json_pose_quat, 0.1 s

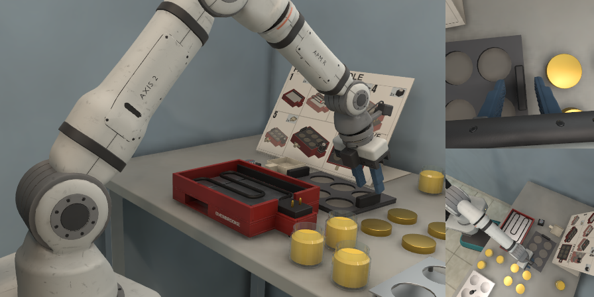R 680 -231 61, 42 -14 -90, -32 -95 0, 40. Base. Camera -349 -590 414, 78 58 -26, 60 -80 2
{"arm": {"position": [0.680, -0.231, 0.061], "rotation": [0.036, 0.961, -0.161, 0.222], "gripper": 0.040}, "base": [0.000, 0.000, 0.000]}

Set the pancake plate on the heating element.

{"arm": {"position": [0.678, -0.230, 0.043]}}
